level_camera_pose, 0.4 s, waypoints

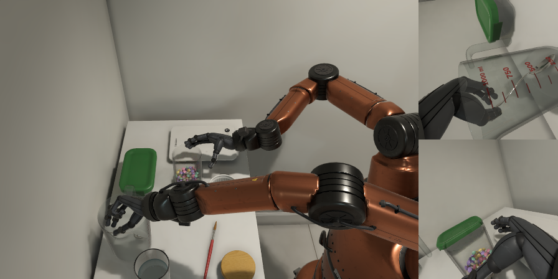R -34 761 761, -74 37 -56, -60 1 80, 81, tips 13 -19 99, 18 98 99, 3 99 101, -10 99 97. L -227 735 495, -67 62 -41, 59 10 -80, 14, tips 14 -25 104, 24 -50 105, 6 -52 105, -8 -35 49. Camera 851, 0 68 74, 100 0 0
R491690440426537444440501580081t500500500i500500500m500500500r500500500 L443684374433562459559510420014t500500500i500500500m500500500r500500500

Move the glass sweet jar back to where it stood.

R486694437426537444440500580081t500499500i500499500 L444677374433562459558511420020t499502500i498495500m500496500r500501505
